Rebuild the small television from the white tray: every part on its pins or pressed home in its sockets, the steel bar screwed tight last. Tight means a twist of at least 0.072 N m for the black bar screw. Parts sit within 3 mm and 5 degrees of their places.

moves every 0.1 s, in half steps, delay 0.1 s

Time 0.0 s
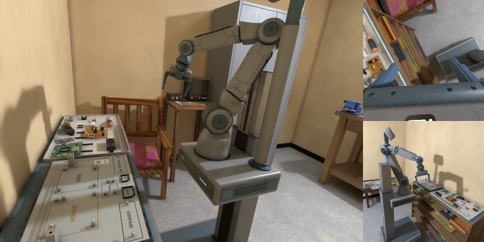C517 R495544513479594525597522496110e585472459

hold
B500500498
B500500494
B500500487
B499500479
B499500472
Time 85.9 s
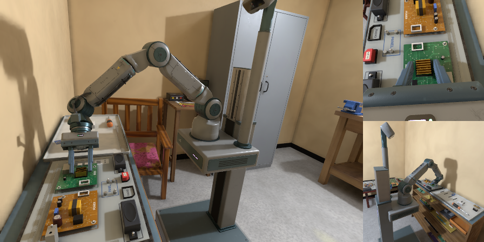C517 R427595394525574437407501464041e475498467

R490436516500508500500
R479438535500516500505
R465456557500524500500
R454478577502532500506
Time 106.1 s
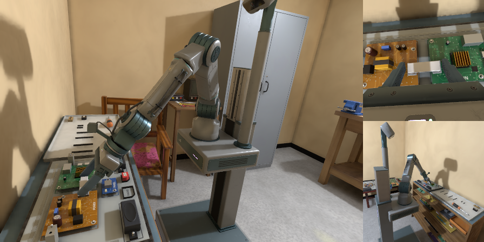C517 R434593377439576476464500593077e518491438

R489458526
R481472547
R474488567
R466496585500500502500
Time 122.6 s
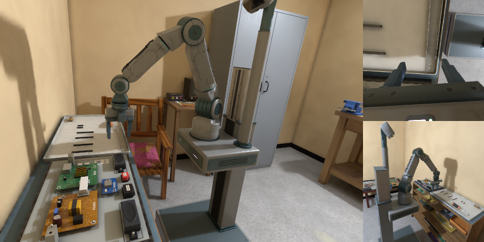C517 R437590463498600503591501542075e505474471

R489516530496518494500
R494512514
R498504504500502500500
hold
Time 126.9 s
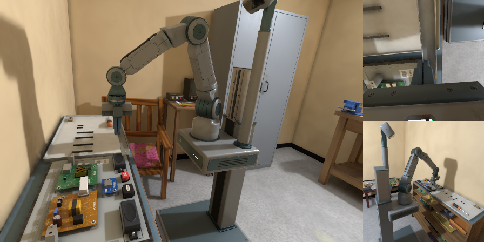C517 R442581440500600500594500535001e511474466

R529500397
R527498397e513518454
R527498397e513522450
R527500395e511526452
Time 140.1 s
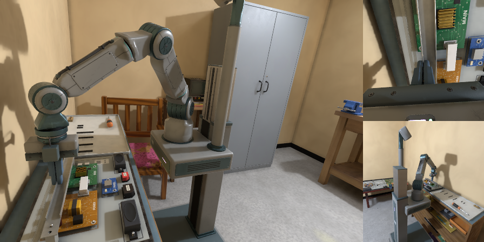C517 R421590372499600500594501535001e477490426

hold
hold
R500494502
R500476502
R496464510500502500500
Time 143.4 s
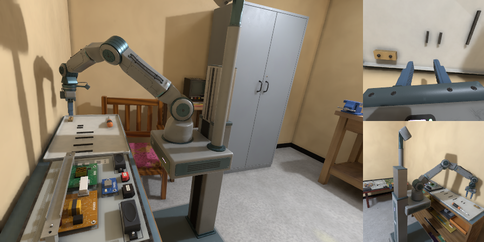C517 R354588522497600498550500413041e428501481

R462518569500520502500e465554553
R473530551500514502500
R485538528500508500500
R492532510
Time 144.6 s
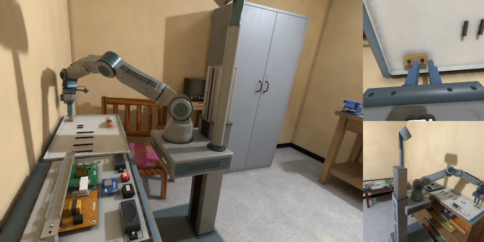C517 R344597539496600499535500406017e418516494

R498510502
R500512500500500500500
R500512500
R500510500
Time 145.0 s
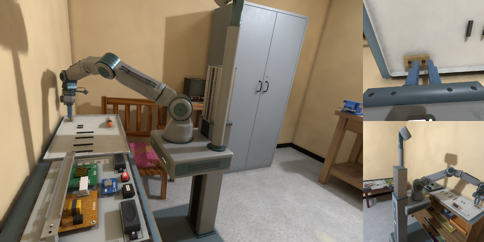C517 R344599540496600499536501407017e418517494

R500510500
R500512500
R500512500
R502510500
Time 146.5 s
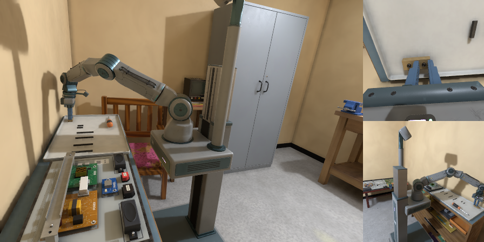C517 R344601540496600499536501407017e418518494

hold
hold
hold
hold
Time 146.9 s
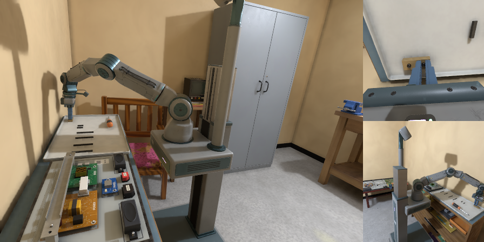C517 R344601540496600499536501407007e418518494

R500498500
R500490500
R500480500
R500476500
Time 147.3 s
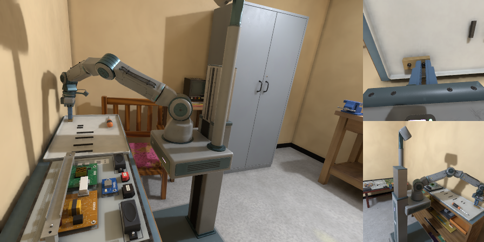C517 R344599540496600499536501407007e418517494

R500472500
R500460500
R504446496500498500500
R512430482500494500500
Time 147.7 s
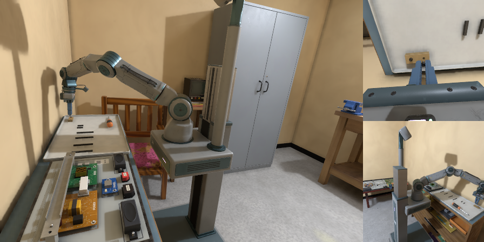C517 R344591539496600499536501407007e420513494

R523428461500486500500
R538446437502478500500
R550470419500470498500e544436435
R556488409500466498500
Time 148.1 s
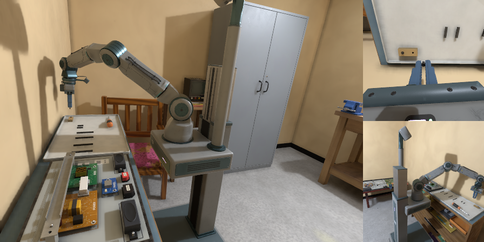C517 R351580528496600499550501413007e428500485

R558498404500466498500
R558500404502466498500
R557500402502464498500
R555500403500464500500
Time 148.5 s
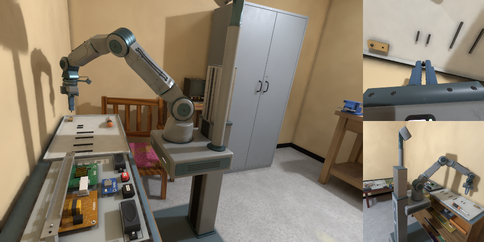C517 R362579510497600499568501426007e437491476

R556500405500464500500e557460460
R556500405500466498500
R553500403502466498500
R551500403502464498500
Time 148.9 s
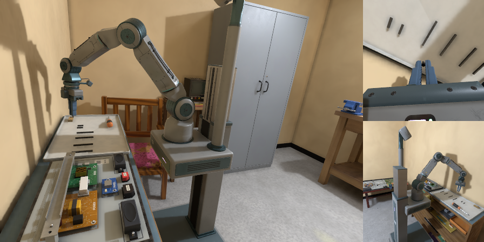C517 R374579489497600499584502446007e449482468

R549500403500464500500
R547500403500466500500
R549500403500466498500e543484477
R547500401500464498500
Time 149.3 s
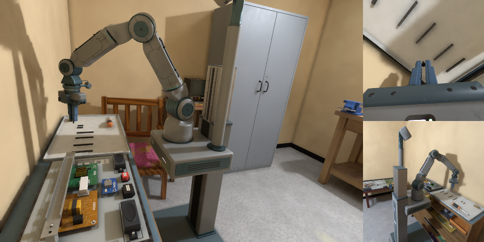C517 R386579466498600499596502473007e463475462

R545500399500464498500
R543498401500466500500
R543500401500466500500
R543500401502466500500
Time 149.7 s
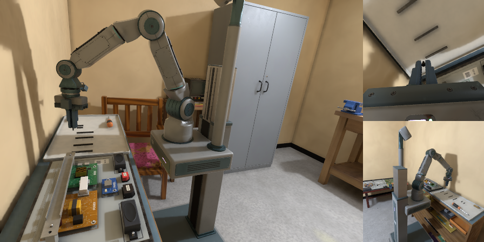C517 R396579445499600499600501499007e470473459

R541500401502466498500e521502471
R541500401500466498500e519504469
R538502405500466498500
R532502419500470500500
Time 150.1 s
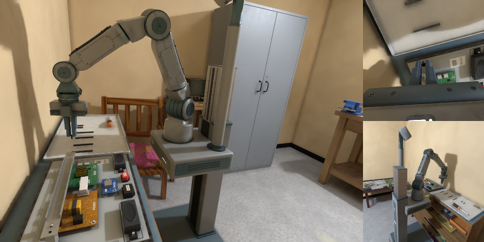C517 R405580424500600500597500524007e474474453

R524506437500478500500
R517520462500488500500
R507526480498494500500
R502518494
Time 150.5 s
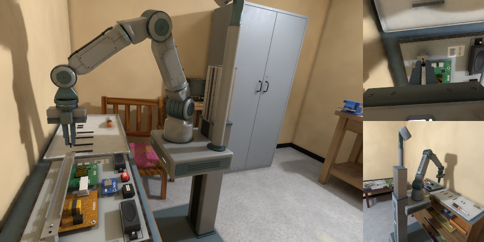C517 R409582414500600500594500534007e474475450

R500506500
hold
hold
R498500500502500500500
R498504500
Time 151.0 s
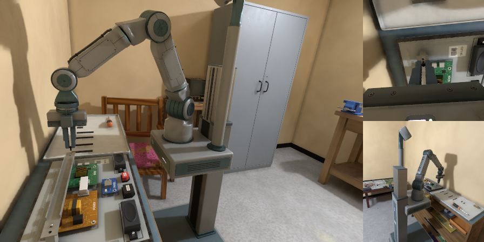C517 R409584414500600499594500535007e473476449

R498510500
R498510502
R498508502
R500506500
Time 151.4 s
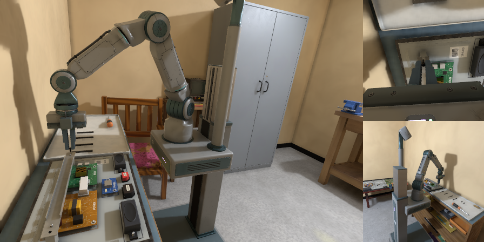C517 R408586414500600500594500535007e473477448

R500508498
R500508500
R500510500
R500510500
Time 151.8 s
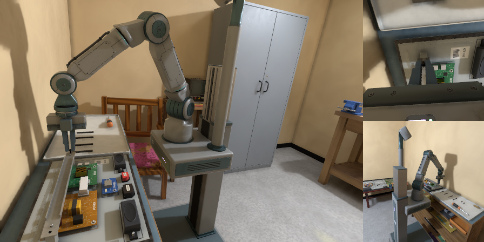C517 R408587414500600500594500535007e472477447

R500512500
R500510500
R500506500
hold
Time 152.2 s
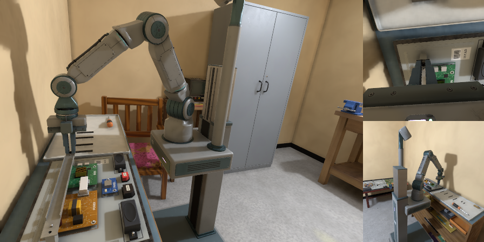C517 R408589414500600500594500535007e471478447

R500506500
hold
hold
R500500500
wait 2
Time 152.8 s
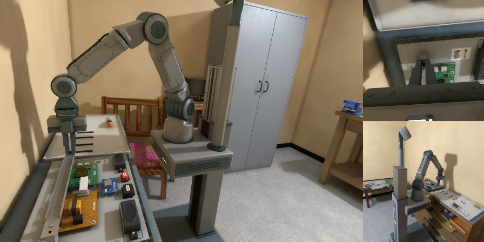C517 R408589414500600500594500535007e471478447

hold
R500500500500500500510
R500500500500500500507
R500498500
R498484502
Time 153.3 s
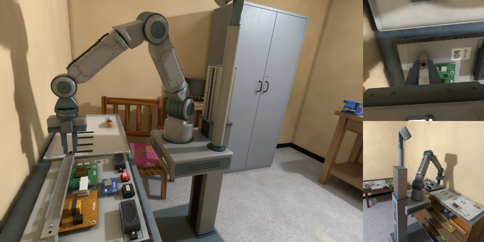C517 R408589414500600500594500535014e471477447

R498468504
R495468520500506500500
R485478538500512500504
R476490561500520500500
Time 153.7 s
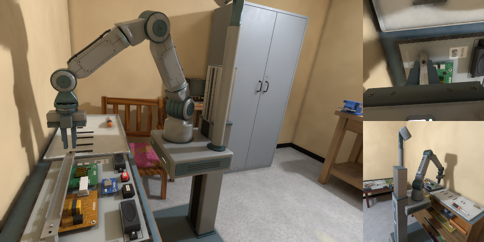C517 R408584415500600500594500534014e473476449

R468500579500526500503
R463506597500532500500
R455506611498536500500
R451508619498538500500e473502523
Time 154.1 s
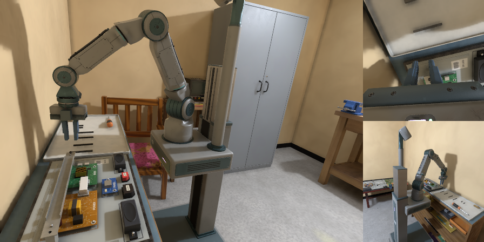C517 R401583431500600500599500516021e470474455

R449508619500540500505
R449508617500540500500
R447506619498540500503
R445506621498540502500
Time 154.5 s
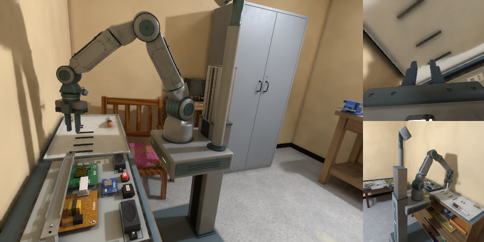C517 R391585456500600499599500487026e463476460

R445508617500540502500
R443508618500540500500e443530524
R439508618500538500505e439536526
R437508618500538502500e437540532
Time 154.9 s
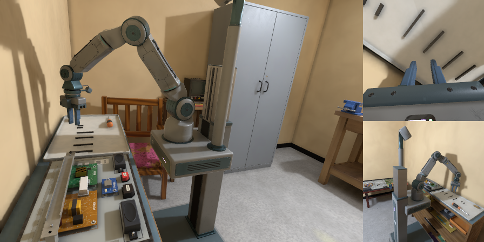C517 R377587485499600498589500455034e448482468

R437506616500540502503e437544538
R435506616500540502500e435550544
R433508616500540502503e435556552
R433508616500540502500e435562558
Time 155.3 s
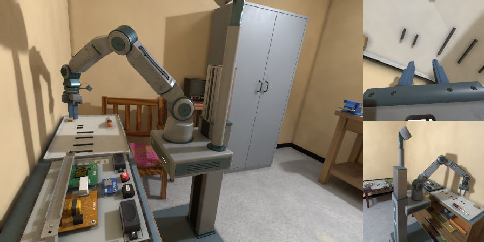C517 R363588510497600499573501432040e434493477

R433506614498540502500e440568564
R435506610500538502500e444572569
R439508602500534502504e452576573
R448508585500530502500e462570569
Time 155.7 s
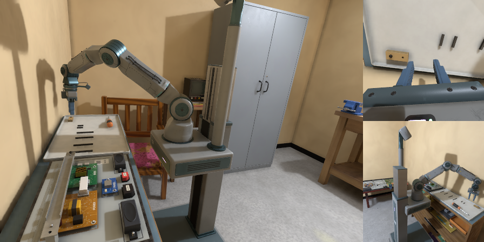C517 R351589531497600499553501415040e425504488

R458508569500524502500e474562561
R471516545500516502500e481548543
R483526526500508502500
R492520510
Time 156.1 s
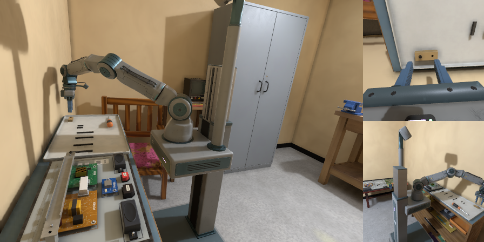C517 R341593546496600499537501407044e417520502

R498508502
hold
hold
hold
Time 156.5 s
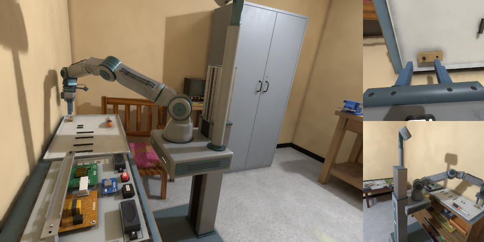C517 R340595547495600499536501407044e417520502

hold
R500500500500502500473
R502504502500502498500
R504508502
R504510502
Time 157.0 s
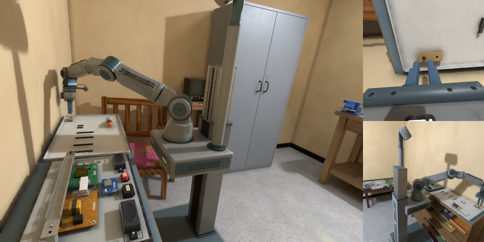C517 R341595547496600499536501407017e417521502

R502512500
R500512500
R500512500
R500512500
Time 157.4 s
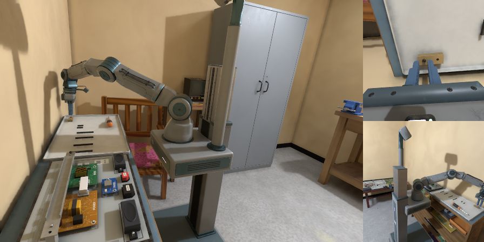C517 R341598547496600499536501407017e417521502

R500512500
R500512500
R500510500
R500510500
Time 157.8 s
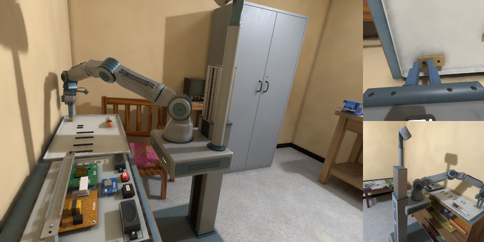C517 R341600547496600499536501407017e416523502

R500510500
R502512500
R500510500
R500500500
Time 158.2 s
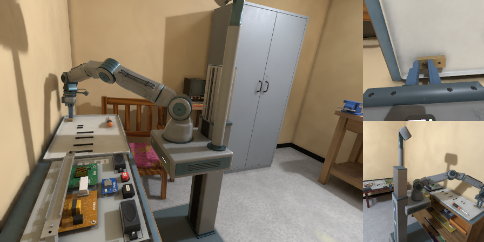C517 R341602547496600499536501407017e416523502

hold
hold
hold
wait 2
R500500500502500500483
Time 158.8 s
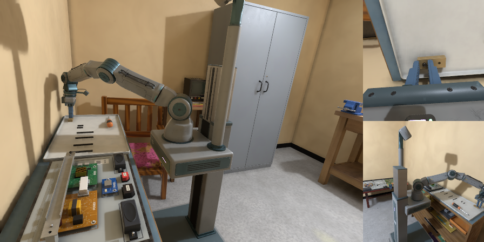C517 R341601547496600499536501407017e416523502

hold
hold
hold
R500498500
R500490500
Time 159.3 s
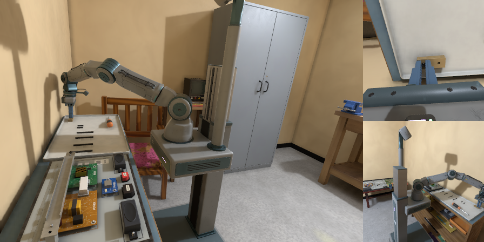C517 R341602547496600500536501407008e416523502

R500480500
R500474500
R502470498
R502462498
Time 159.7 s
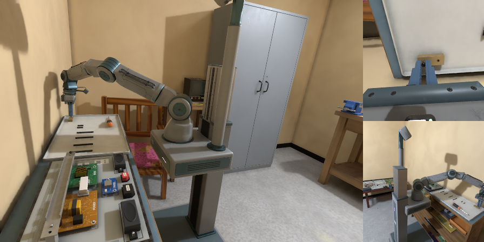C517 R341597547496600500536502407008e417521502

R502446494
R510430484500496500500
R519426463500492500500
R532444435500486498500
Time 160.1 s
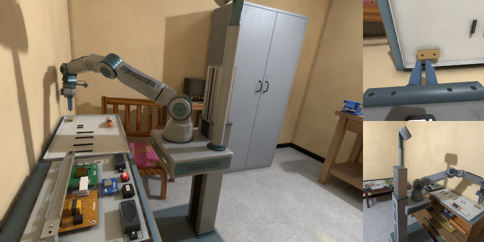C517 R342585545496600500537502407008e421512499

R542468415500482498500e534432427
R548488405500480498500e540434421
R549496403500480500500e546440427
R549502401500480500500e548444435
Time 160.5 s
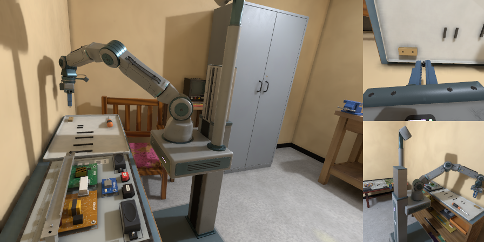C517 R350579530496600500547501412008e427501487

R549502401500478498500e550450441
R549500399500478498500e551454447
R549500401500480498500e553458451
R549500401500480498500e555462455
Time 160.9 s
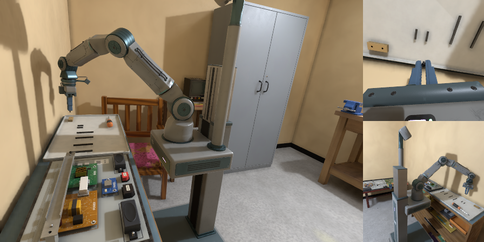C517 R362579506496600499562502421008e441488471

R549500401500478498500e553466459
R549500401500478500500
R547500401500478500500
R547500401500480498500
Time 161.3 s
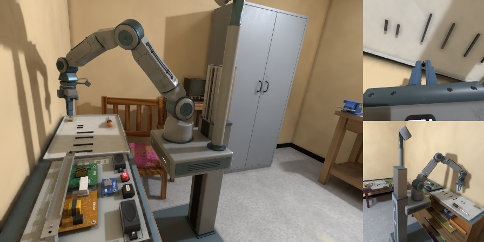C517 R373579485497600499573502432008e452481464

R547500401502480498500
R547500401500480500500
R547500399500478500500e545486473
R545500401500478498500e541492471
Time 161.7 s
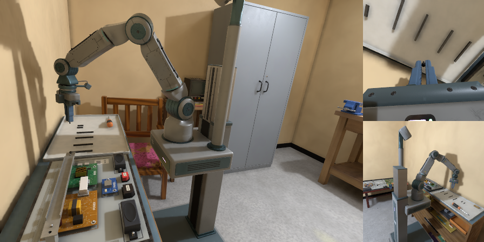C517 R383579464497600499583502444008e462476458

R545500399500478498500e537492473
R545500401500480500500
R545500401500480500500
R545500401500478498500
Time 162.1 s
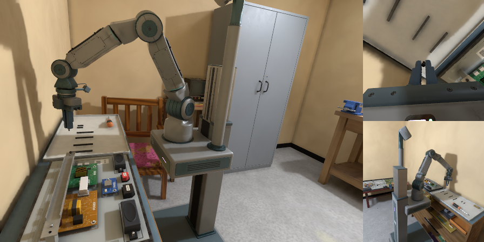C517 R393579442498600499591502458008e470475453

R543500399500478498500
R543500399500480500500
R543500399500480500500e523508465
R543500401500480500500
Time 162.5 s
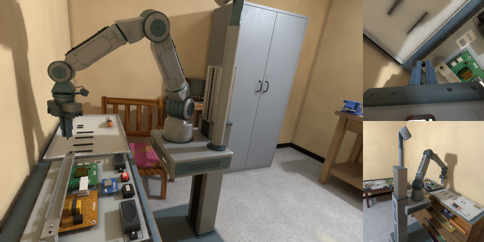C517 R402579421498600499596501472008e475476447

R541500399500478500500
R541500399500478500500
R541500399500478500500
R541500399500480498500
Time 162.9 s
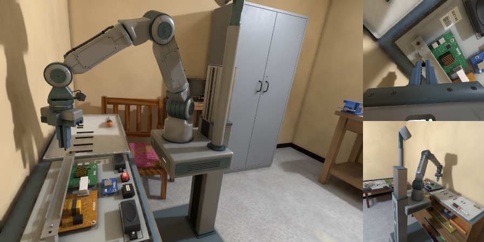C517 R412579399499600500599501488008e478479440

R541500399500480498500e513526456
R539500399500478500500
R541500397500478500500
R539500399500480500500
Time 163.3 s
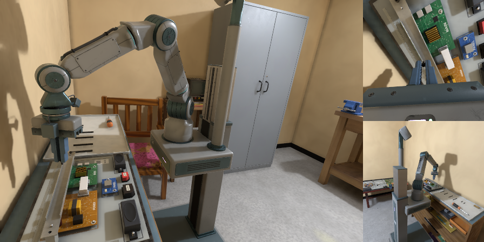C517 R421579377499600500600501504008e480485430

R539502399498480500500
R541502397498478500500
R539500399500478500500
R537500401500480500500e503558446
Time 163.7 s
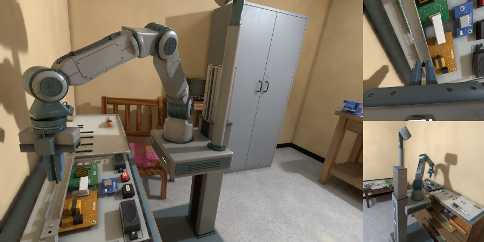C517 R429580356499600500598501519008e481494421

R538500405500482498500e503564448
R532502415500484500500
R524506433498486500500
R515518460498490500500
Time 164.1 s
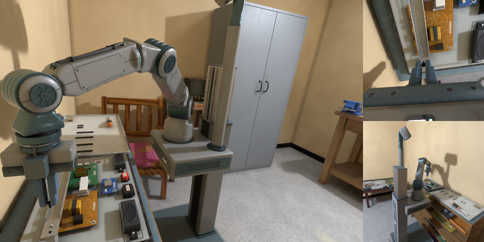C517 R436580338500600501595500531008e481504412

R507526480
R504518492
hold
hold
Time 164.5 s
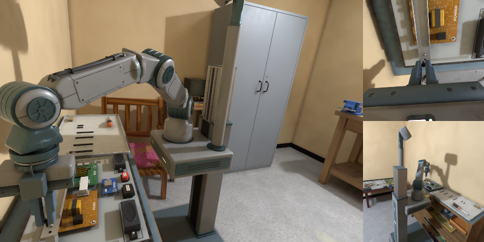C517 R439584332500600500594500535008e480510409

hold
R500502500
R502506502500498500500
R504508502
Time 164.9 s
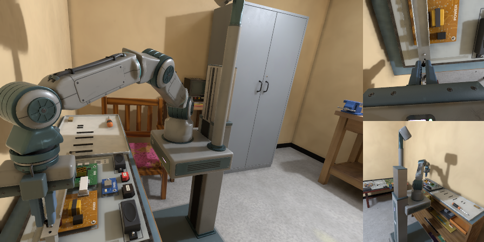C517 R439584332500600500594500535008e480510409

R504508502
R502508502
R500508500
R500508500
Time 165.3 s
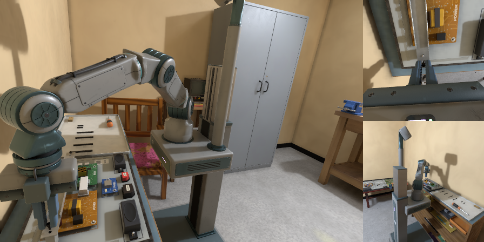C517 R439586332500600500593500536008e481510409

R500508500
R500508502
R500510500
R500510500
